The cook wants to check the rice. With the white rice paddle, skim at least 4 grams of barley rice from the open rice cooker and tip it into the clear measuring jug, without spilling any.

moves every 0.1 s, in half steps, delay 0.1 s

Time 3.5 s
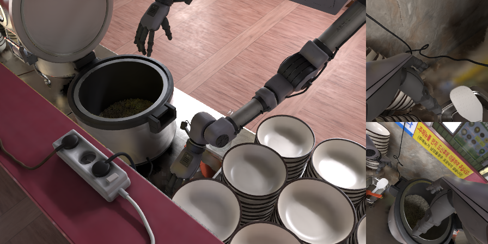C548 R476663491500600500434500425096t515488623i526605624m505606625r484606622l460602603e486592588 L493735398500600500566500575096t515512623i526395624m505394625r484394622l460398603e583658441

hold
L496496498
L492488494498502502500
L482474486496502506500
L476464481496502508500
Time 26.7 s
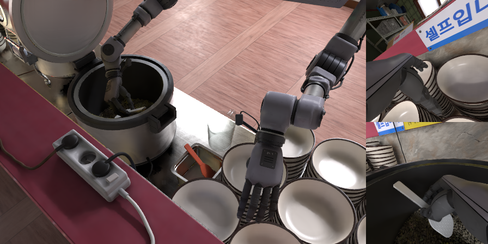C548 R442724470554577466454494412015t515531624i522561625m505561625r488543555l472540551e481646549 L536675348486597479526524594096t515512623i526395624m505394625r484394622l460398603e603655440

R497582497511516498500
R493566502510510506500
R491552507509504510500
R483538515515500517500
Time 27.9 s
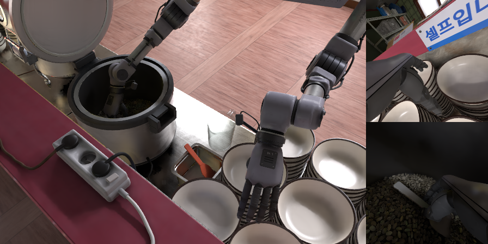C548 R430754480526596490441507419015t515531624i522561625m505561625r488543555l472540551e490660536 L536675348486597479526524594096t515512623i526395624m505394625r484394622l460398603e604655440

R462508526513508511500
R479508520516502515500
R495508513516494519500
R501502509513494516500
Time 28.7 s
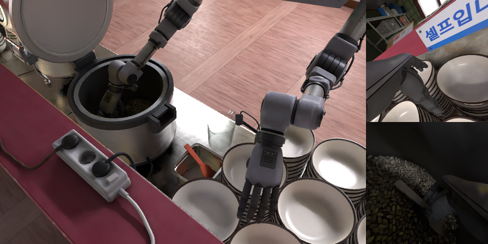C548 R422754488506599508440510421015t515531624i522561625m505561625r488543555l472540551e493662539 L536675348485597479526524594096t515512623i526395624m505394625r484394622l460398603e604655440

R500474500512498513500
R503470499512498513500
R503466497510500513500
R504462495507500509500
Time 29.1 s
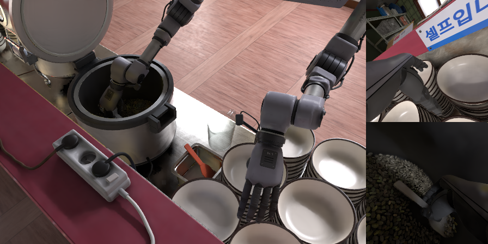C548 R422748488497599517440512421015t515531624i522561625m505561625r488543555l472540551e495662544 L536675348486597480526524594096t515512623i526395624m505394625r484394622l460398603e604655440

R507460492
R507458488
R507454481
R509448476496498494500
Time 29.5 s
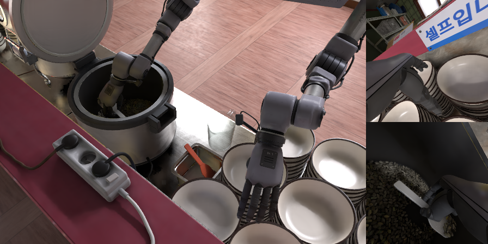C548 R423740487494598519439512421015t515531624i522561625m505561625r488543555l472540551e494659550 L536675348485597480526524594096t515512623i526395624m505394625r484394622l460398603e604655440

R513440473491500490500
R512442475490502487500
R511452476488500487500
R508468484491500490500
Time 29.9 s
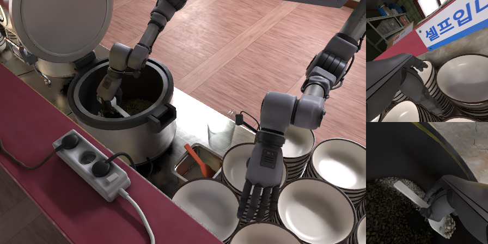C548 R427726480501599513440511421015t515531624i522561625m505561625r488543555l472540551e488652555 L536675348485597479526524594096t515512623i526395624m505394625r484394622l460398603e604655440

R505480491496500494500
R504490495
hold
hold
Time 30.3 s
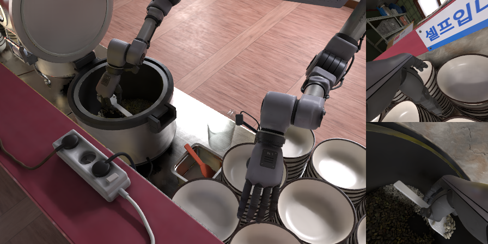C548 R428723478505599510440510420015t515531624i522561625m505561625r488543555l472540551e485647557 L536675348486597479526524594096t515512623i526395624m505394625r484394622l460398603e604655440

hold
hold
hold
hold
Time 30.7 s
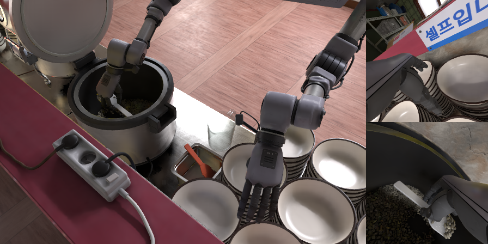C548 R428723478505599510440510420015t515531624i522561625m505561625r488543555l472540551e485647557 L536675348486597479526524594096t515512623i526395624m505394625r484394622l460398603e604655440

hold
hold
hold
hold
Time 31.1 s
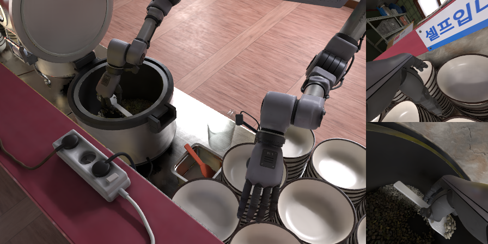C548 R428723478505599510440510420015t515531624i522561625m505561625r488543555l472540551e485647557 L536675348486597479526524594096t515512623i526395624m505394625r484394622l460398603e604655440

hold
R498514499509500510500
R498528499520502521500
R501532498525502525500
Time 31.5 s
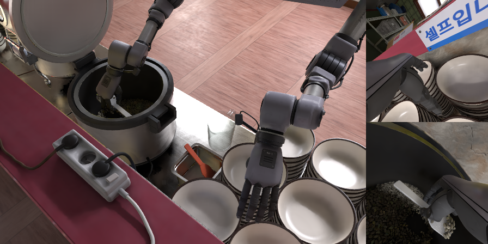C548 R427725479500599514440511421015t515531624i522561625m505561625r488543555l472540551e487649556 L536675348485597479526524594096t515512623i526395624m505394625r484394622l460398603e604655440

R498526499523502524500
R497514497513504516500
R496502494502506505500
R494486493490508492500
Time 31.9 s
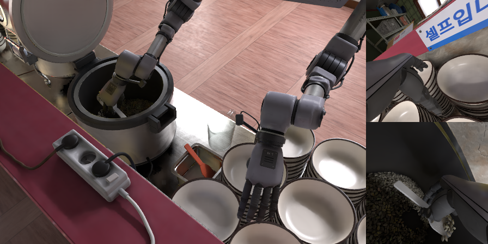C548 R427729479487595527436513424015t515531624i522561625m505561625r488543555l472540551e495661548 L536675348486597479526524594096t515512623i526395624m505394625r484394622l460398603e604655440

R493474491480510479500
R491468490473512475500
R493468491473512476500
R496478494481508484500
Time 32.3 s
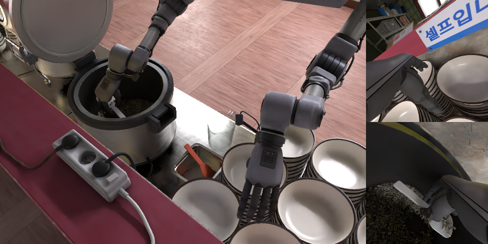C548 R425724476503599512432511428015t515531624i522561625m505561625r488543555l472540551e489655551 L536675348485597479526524594096t515512623i526395624m505394625r484394622l460398603e604655440

R496490499492506493500
R497502501504504501500
R496508505510502508500
R499508504508500507500
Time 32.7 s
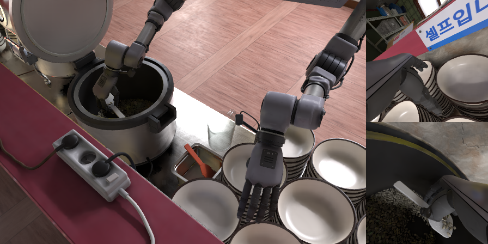C548 R425722476507599509429511430015t515531624i522561625m505561625r488543555l472540551e486651553 L536675348485597479526524594096t515512623i526395624m505394625r484394622l460398603e604655440

hold
hold
hold
hold
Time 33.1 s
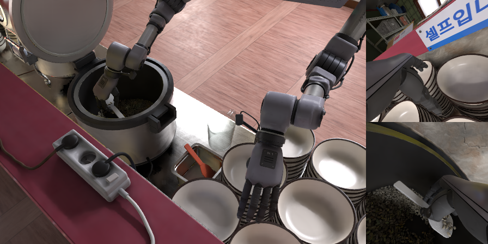C548 R425723476504599511429511430015t515531624i522561625m505561625r488543555l472540551e488653552 L536675348486597479526524594096t515512623i526395624m505394625r484394622l460398603e604655440

hold
hold
hold
hold
hold
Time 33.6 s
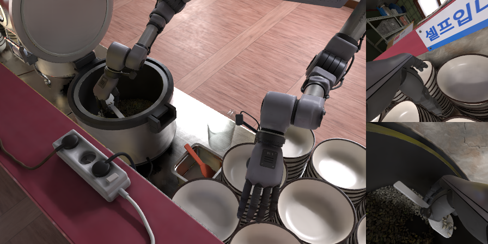C548 R425723476504599511429511430015t515531624i522561625m505561625r488543555l472540551e488653552 L536675348486597479526524594096t515512623i526395624m505394625r484394622l460398603e604655440

hold
hold
R502500507
R504500517
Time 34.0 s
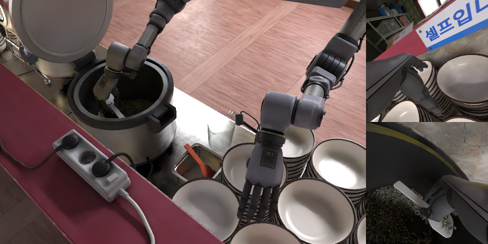C548 R425723476504599511429511430015t515531624i522561625m505561625r488543555l472540551e488653552 L536675348486597479526524594096t515512623i526395624m505394625r484394622l460398603e604655440

R507498533
R512498547
R514500557
R515502560
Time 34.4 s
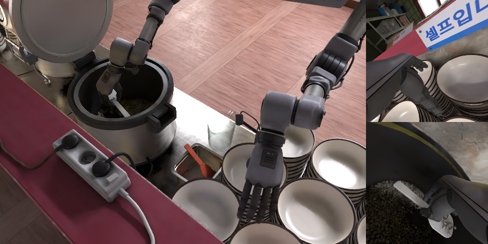C548 R426723483504599511429511430015t515531624i522561625m505561625r488543555l472540551e486646559 L536675348485597479526524594096t515512623i526395624m505394625r484394622l460398603e604655439

R509502549
R500502539
R492500525
R489500517
